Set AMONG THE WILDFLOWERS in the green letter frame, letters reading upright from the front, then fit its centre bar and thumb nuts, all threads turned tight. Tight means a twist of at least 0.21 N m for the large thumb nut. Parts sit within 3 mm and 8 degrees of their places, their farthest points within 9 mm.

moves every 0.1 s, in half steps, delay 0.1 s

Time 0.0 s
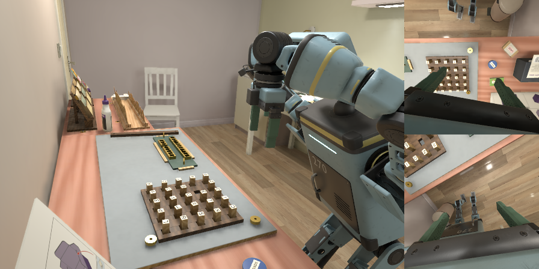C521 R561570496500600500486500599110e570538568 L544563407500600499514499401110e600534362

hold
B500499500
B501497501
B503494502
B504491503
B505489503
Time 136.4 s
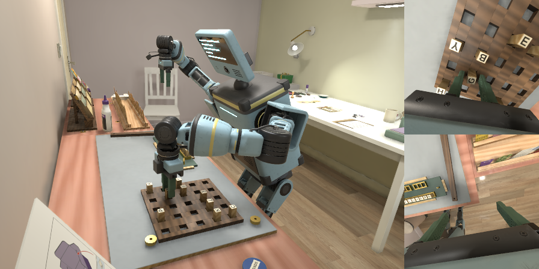C521 R454570616500600500461500592110e483551678 L482624435500600499553499415033e558576430

hold
hold
hold
L500496500
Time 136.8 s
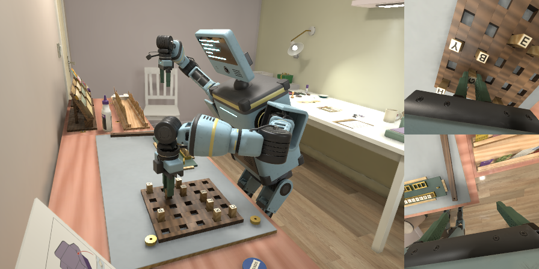C521 R454570616500600500461500592110e483551678 L482624435500600499553499415016e558576430

L500480500
L500458503500498500500
L499434507500492500500
L496416516500484500500e490462510
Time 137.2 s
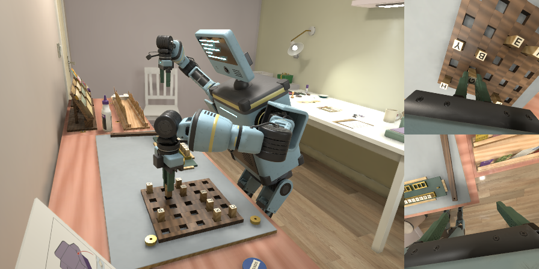C521 R454570616500600500461500592110e483551678 L482618435500600499554499416016e557574430

L493414538500474500500e486454517
L490428564500468500500
L489456585500464500500
L486482599501462499500
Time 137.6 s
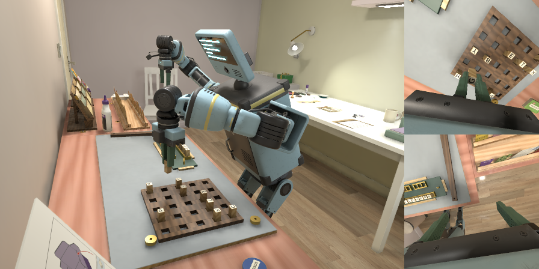C521 R454570617500600500461500592110e483551678 L480601446500600499570500429016e554566433

L483494605501462499500
L484496606500462500500
L484496606500462500500e462478530
L484496606501462501500e460474534
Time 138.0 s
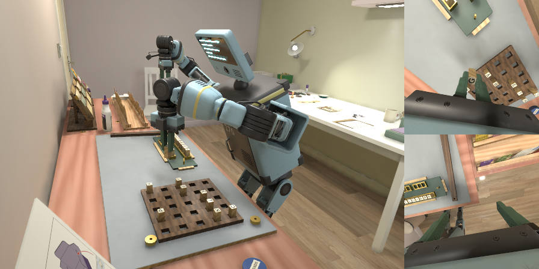C521 R454570616500600500461500592110e483551678 L477600468500600499588499452016e546562438

L484496606500462500500e453476541
L483496605500462500500e452478545
L483498605503462500500e451480550
L484494603501462501500e453480552
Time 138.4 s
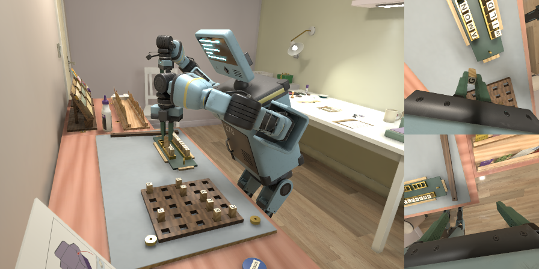C521 R454570616500600500461500592110e483551678 L473599492500600499598500479016e536557447

L486494605500460500500e455476559
L484496606500460500500e456478564
L483498605500462500500e456480569
L484504600501464501500e460482571
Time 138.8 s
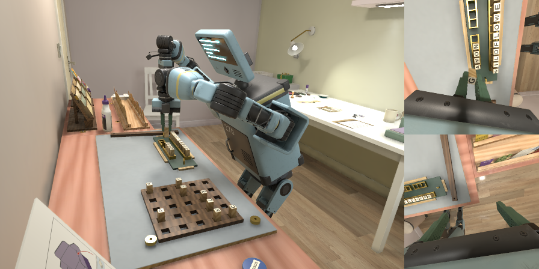C521 R454570616500600500461500592110e483551678 L470598515500600499600500508016e526552460

L486528585501462501500
L490550564500464500500
L494554534500474500500
L499550510501486501500
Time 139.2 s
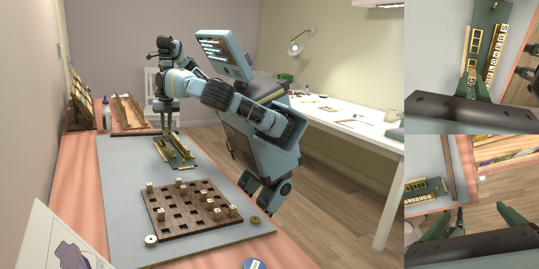C521 R454570617500600500461500592110e483551678 L468605532500600499594500534016e518551474

L500542500501494501500
L501534499
L500530500
L500526500
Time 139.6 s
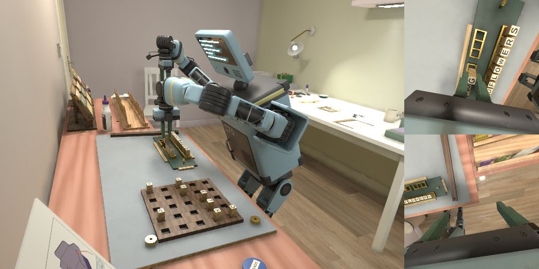C521 R454570616500600500461500592110e483551678 L467614532499600500592501538016e516555473

L500516500
hold
hold
L500512500
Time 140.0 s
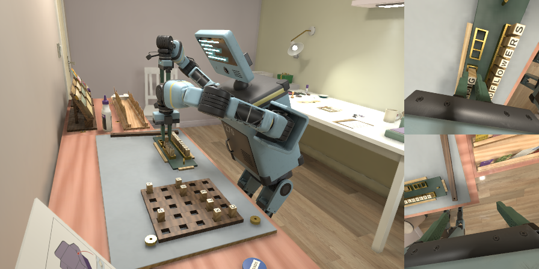C521 R454570616500600500461500592110e483551678 L467617532500600500593500538016e516556473

L500524500
L500526500
L501520499500500500517
L501512499
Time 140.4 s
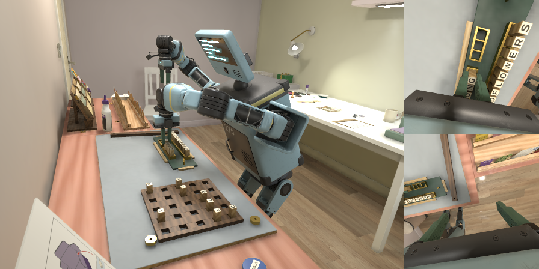C521 R454570616500600500461500592110e483551678 L467621532500600500593500538016e515558473

hold
hold
L500496500
L499478499
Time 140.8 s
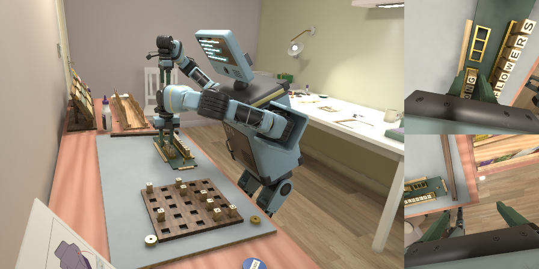C521 R454570616500600500461500592110e483551678 L468622532500600500593501538033e515559472

L503458492500498500500
L517460463500490500500
L531472432500476500500e544478445
L535486414500456500500e555476436
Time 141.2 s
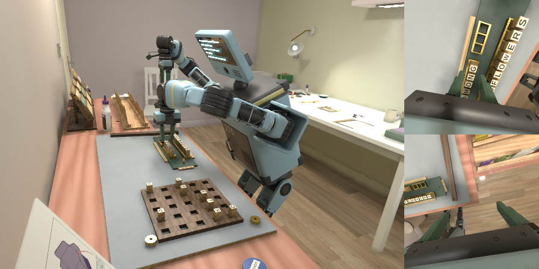C521 R454570617500600500461500592110e483551678 L470615527499600500590501543033e518556469

L538496411500438500500
L540502412500426497500
L538502411500422497500
L538500411500424500500
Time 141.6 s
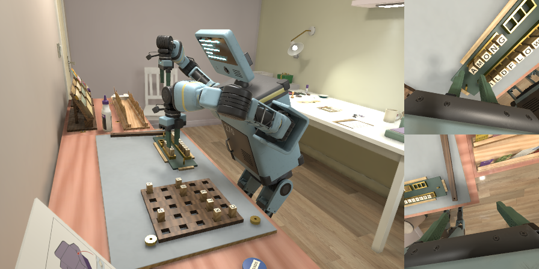C521 R454570616500600500461500592110e483551678 L478614507500600500560500580033e531552455

L538500411500424500500
L538502411500422500500e569496456
L537502412499422499500
L538500414499424499500
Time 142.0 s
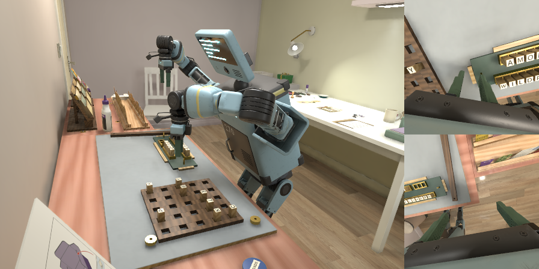C521 R454570616500600500461500592110e483551678 L487614487499600500505500600033e546552443

L538500411500424500500
L538500411500424500500
L538502411499422499500e564530467
L537502412499424499500
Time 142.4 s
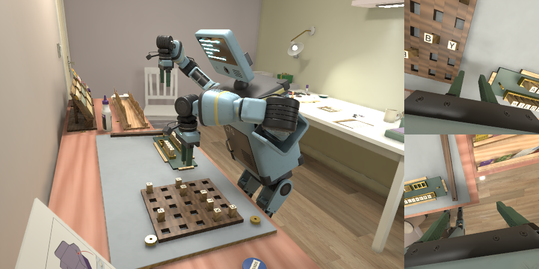C521 R454570616500600500461500592110e483551678 L495614468499600500449500586033e562554435

L538502414500424500500e561540473
L540500412500422500500e559540477
L538502411499422499500e557534483
L538502411499424499500e552522490
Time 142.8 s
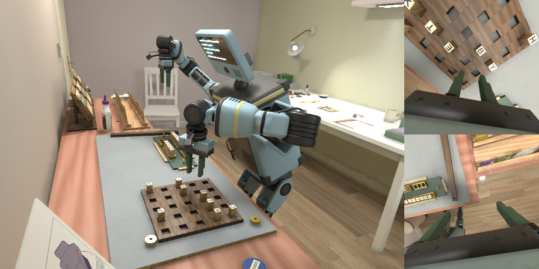C521 R454570616500600500461500592110e483551678 L503615449500600500410500543033e576563429

L538502411499424499500e549520493
L538504414500426500500e542534491
L535508419500430500500
L527512436499446499500
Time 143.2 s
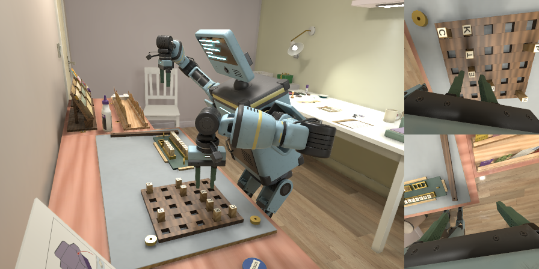C521 R454570617500600500461500592110e483551678 L511615432500600500400500494033e587569426

L520514458499466499500
L510508479499484499500
hold
hold
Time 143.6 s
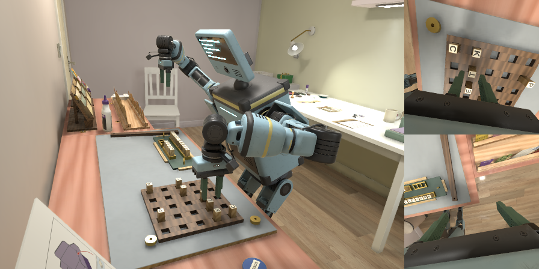C521 R454570616500600500461500592110e483551678 L515618422501600499406500465033e591573426

hold
L499518501
L497532500
L497534500
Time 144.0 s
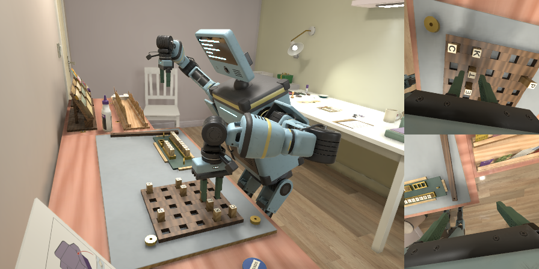C521 R454570617500600500461500592110e483551678 L515619422501600499406500465033e591573426

L500526500500500500467
L501514501
hold
hold
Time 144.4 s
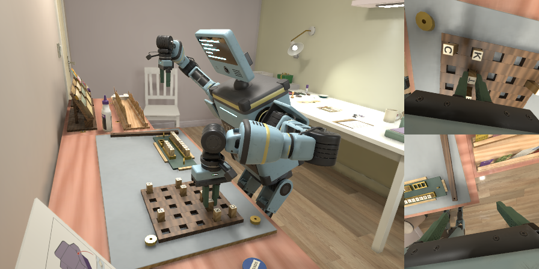C521 R454570616500600500461500592110e483551678 L515625422501600499406500465017e591575426

L499496499
L499482499
L499462504501502501500
L494440517501508501500
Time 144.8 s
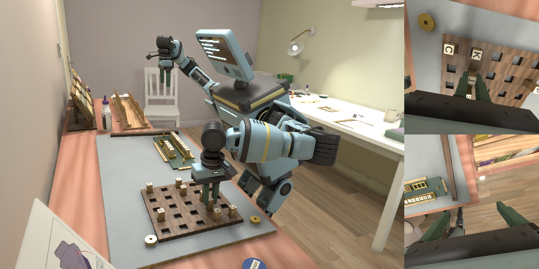C521 R454570616500600500461500592110e483551678 L515623422501600499406500465016e591574426

L486430531500518500500
L473448558499538499500e472466506
L465474581500558500500e462466507
L460490591500568500500
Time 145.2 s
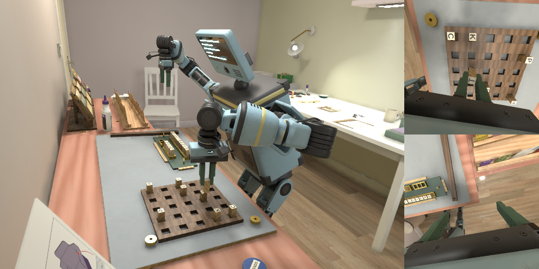C521 R454570616500600500461500592110e483551678 L511610431500600499401500486016e587569426

L459496592501572501500
L460500593501572501500
L460500593500572500500
L459500592500574500500e436474518
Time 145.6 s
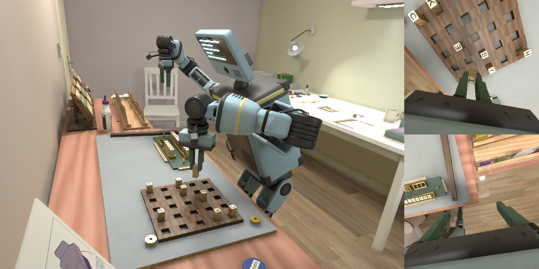C521 R454570616500600500461500592110e483551678 L502609452500600499408500540016e576564428

L459500592503574500500e435472523
L460500593503572500500
L460500593500572500500
L460500591500574500500
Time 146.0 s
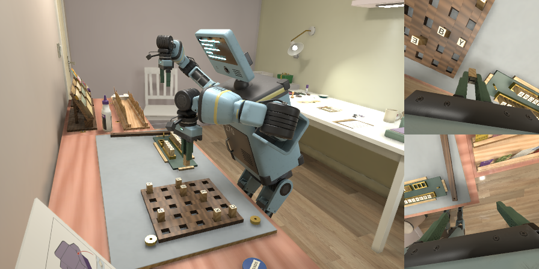C521 R454570616500600500461500592110e483551678 L493609472500600499444501583016e561559433

L459498592501574501500
L459500592501572501500e428488544
L460500593500572500500
L462498592500574500500
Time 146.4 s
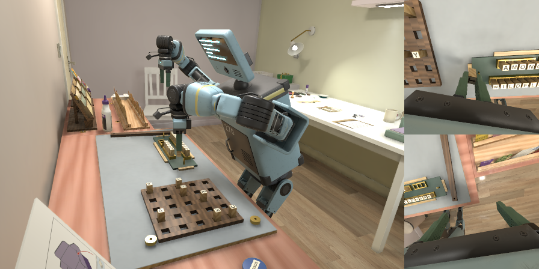C521 R454570616500600500461500592110e483551678 L484609492500600499496501600016e545556442

L460498591501574501500
L460500591501574501500
L459500592500574500500
L460500593500574500500e438502574
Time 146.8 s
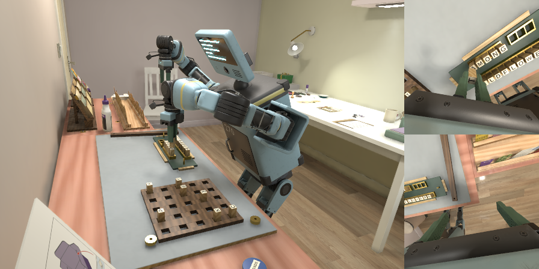C521 R454570616500600500461500592110e483551678 L476609512500600499551501586016e529557454

L460500593501572501500
L462502589501566501500
L465506581501556501500
L472510562500536503500
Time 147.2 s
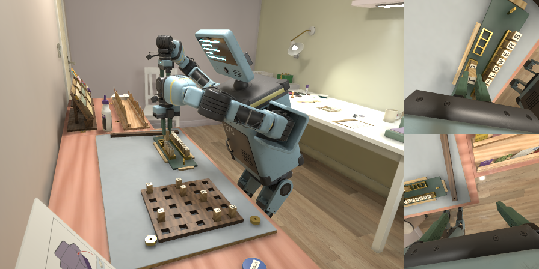C521 R454570617500600500461500592110e483551678 L467609532500600499587500550016e516559471

L482516541499518501500
L489520525
L492524517
L496526510
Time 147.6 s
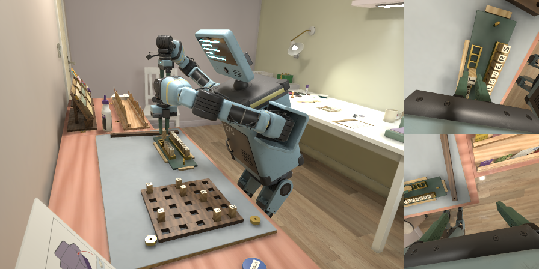C521 R454570617500600500461500592110e483551678 L463612541499600499592501538016e510561481

L497524506
L500514503
hold
hold
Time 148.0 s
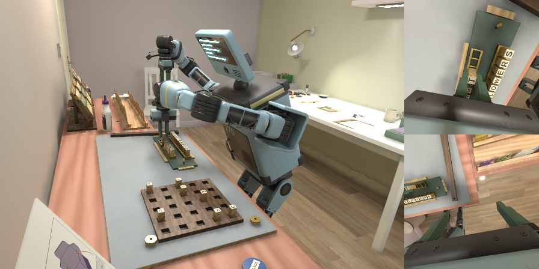C521 R454570616500600500461500592110e483551678 L463617542499600499592501538016e509563482

hold
L499510499
L500520497
L501520499
L500516500
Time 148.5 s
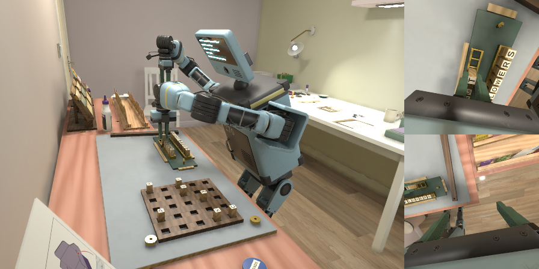C521 R454570617500600500461500592110e483551678 L463619542499600499592501538016e509565481

L500514500
L500512500500500500517
hold
L500502500
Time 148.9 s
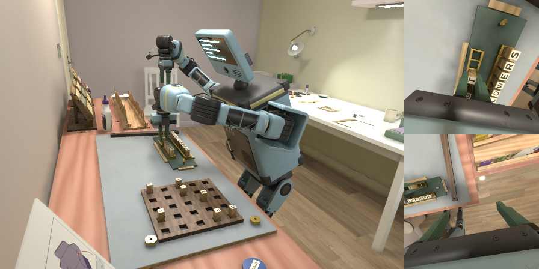C521 R454570617500600500461500592110e483551678 L463621542499600499592501538016e509566481

hold
L500498500
L500480500
L499462493
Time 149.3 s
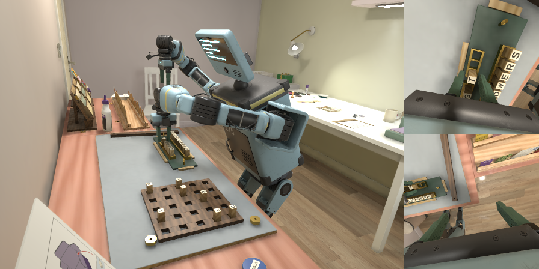C521 R454570616500600500461500592110e483551678 L463622542499600499592501538033e509566481

L500460463
L503470429e527484448
L503484407e534490435
L501496400
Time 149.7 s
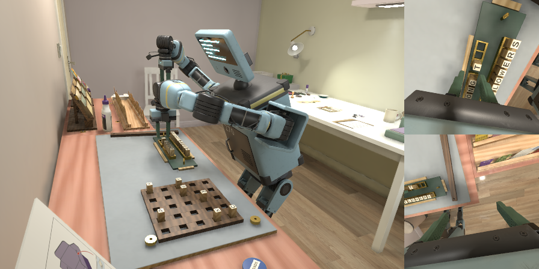C521 R454570617500600500461500592110e483551678 L463614534499600499592501538033e512563475

L501502400
L503502401
L503502401
L503502398
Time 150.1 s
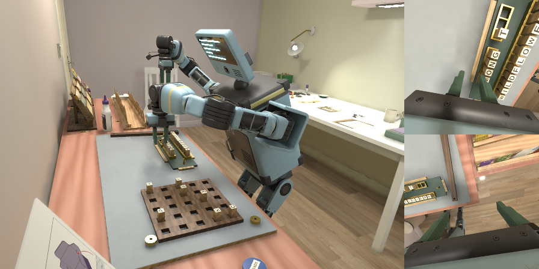C521 R454570616500600500461500592110e483551678 L463614512499600499592501538033e520564461

L501502400
L503502401
L503502401e538504462
L501502400500500500500e537504466
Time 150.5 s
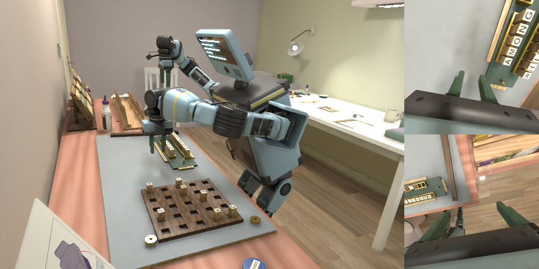C521 R454570616500600500461500592110e483551678 L464614490500600499592501538033e529566450

L501500400e533506470
L501502400
L501502400
L501502402
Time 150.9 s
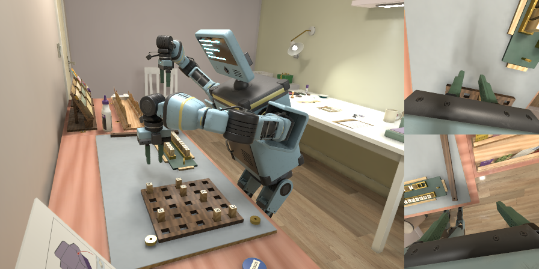C521 R454570616500600500461500592110e483551678 L464615471500600500592500538033e536568443

L503504407
L503506412
L501512434
L501514459
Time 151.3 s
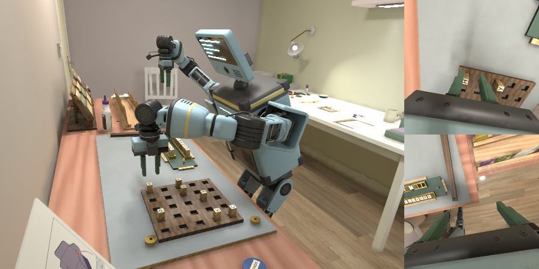C521 R454570616500600500461500592110e483551678 L465616447500600500592500538033e540570439

L500510480
hold
hold
hold
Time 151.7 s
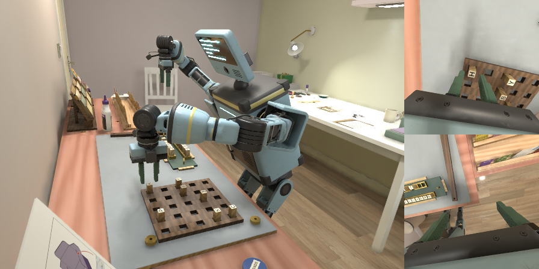C521 R454570616500600500461500592110e483551678 L465618442500600500592500538033e541572439

L499514501
L499530501
L500534500
L500524500
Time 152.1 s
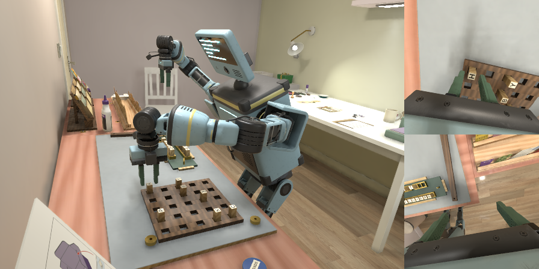C521 R454570617500600500461500592110e483551678 L465621442500600499592500538033e541573438

L500512500
hold
hold
L500500500500500500467
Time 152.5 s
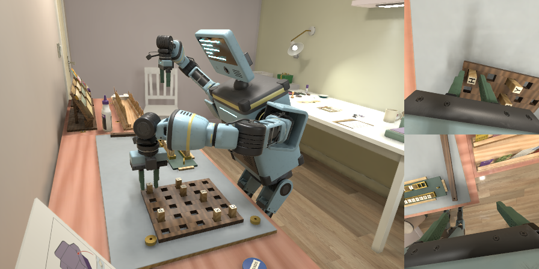C521 R454570616500600500461500592110e483551678 L465624442500600499592500538033e541575438

hold
hold
hold
L500498500
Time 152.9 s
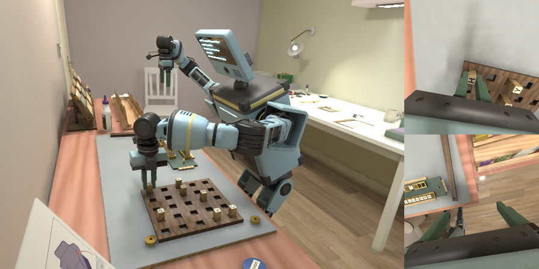C521 R454570616500600500461500592110e483551678 L465624442500600499592500538016e541575438

L500482500
L501460501
L500436506e496464510
L500418514
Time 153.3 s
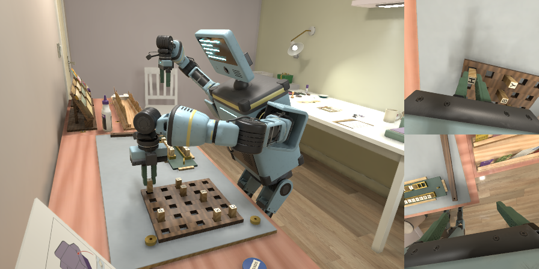C521 R454570616500600500461500592110e483551678 L465619442500600499592500539016e541573438

L499416535
L497426559
L496454583
L496480598
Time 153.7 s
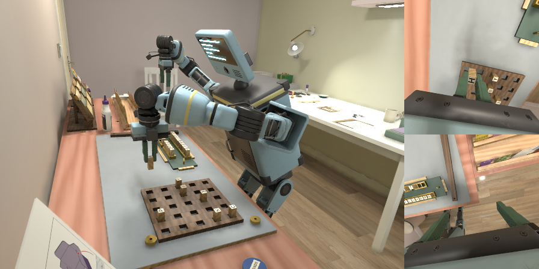C521 R454570616500600500461500592110e483551678 L465602452500600499592501539016e539564442

L496494603
L496496603
L496496603e469484531
L496496603e469484534
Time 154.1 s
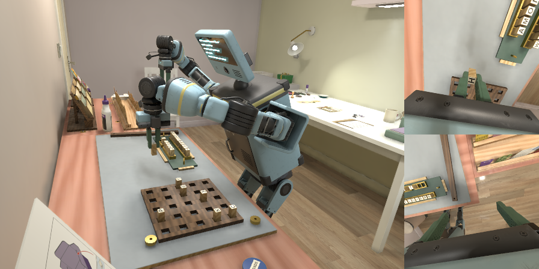C521 R454570616500600500461500592110e483551678 L464600474500600499592501538016e534562447

L494496605e466484540
L496498603
L496496603
L496494603
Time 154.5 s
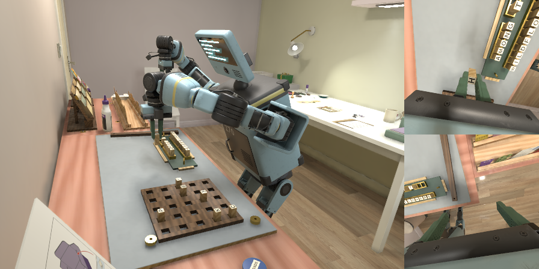C521 R454570616500600500461500592110e483552678 L463599497500600499592501538016e527558455

L496496603
L496496603
L494496605
L494498605e469486571
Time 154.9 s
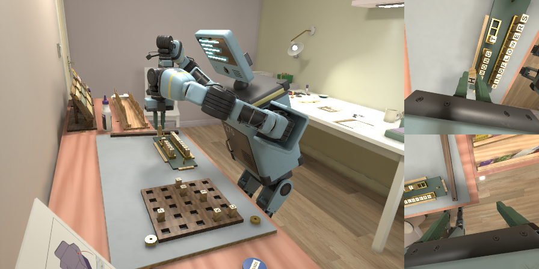C521 R454570616500600500461500592110e483551678 L462598520500600499592501538016e519556467

L496500603
L497506599
L497530582
L497554557
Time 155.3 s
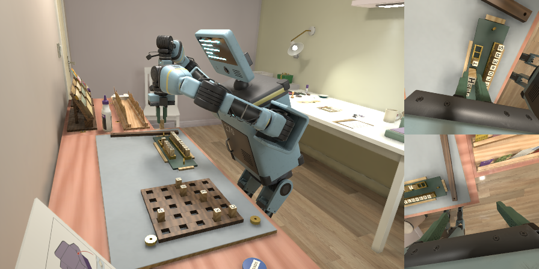C521 R454570617500600500461500592110e483551678 L461599542500600499592501538016e512554484

L497558528
L500548508
L500538500
L500532497
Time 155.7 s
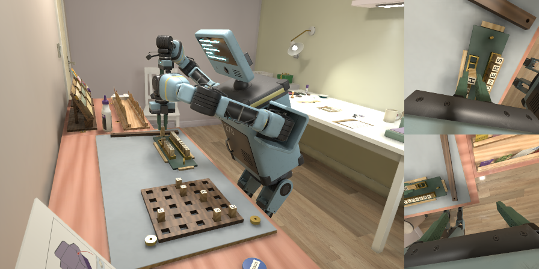C521 R454570616500600500461500592110e483551678 L461611547500600499592501538016e509559488

L500528500
L500526500
L500516500
hold
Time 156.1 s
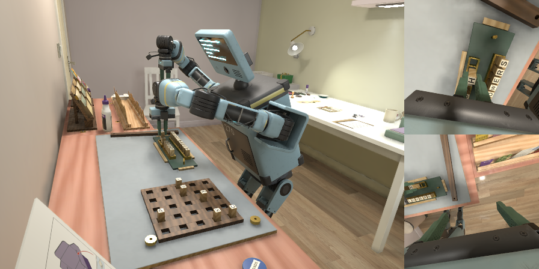C521 R454570616500600500461500592110e483551678 L461617547500600499592501538016e508562487

hold
L501512499
L500524497
L499526499
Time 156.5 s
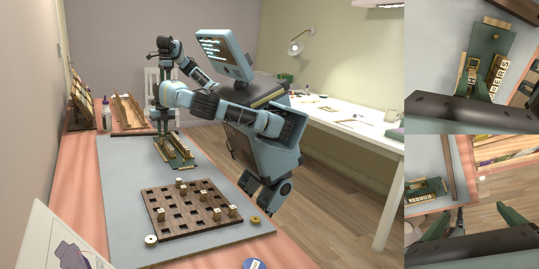C521 R454570617500600500461500592110e483551678 L461618547499600499592501538016e508563487

L500520500500500500517
L500512500
hold
L500500500
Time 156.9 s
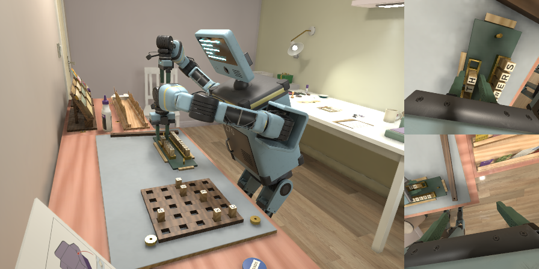C521 R454570616500600500461500592110e483551678 L461622547500600500592501538032e507565486

L500496500
L501476499
L504458490500498500500
L517460460500490500500
